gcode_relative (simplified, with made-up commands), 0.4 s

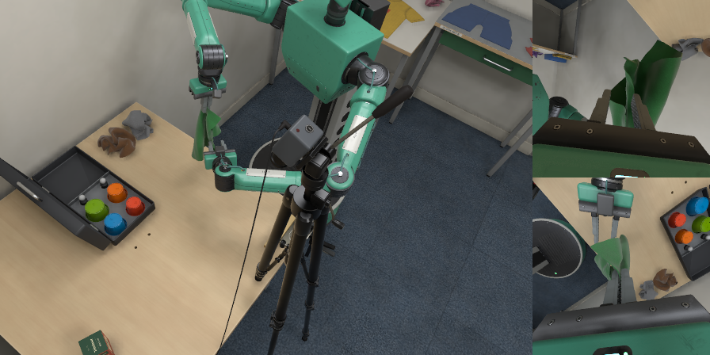R 617 -17 409, 9 -3 -100, 98 -17 10, 3. L 597 20 240, -44 -85 -30, 89 -46 0, 34. Base. Camera 1176 810 1418, -44 -39 -81, -76 64 11

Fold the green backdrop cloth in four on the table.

T1 G91 G1 X0.0 Y0.0 Z0.0 A0.0 B0.0 C0.0 S5.2
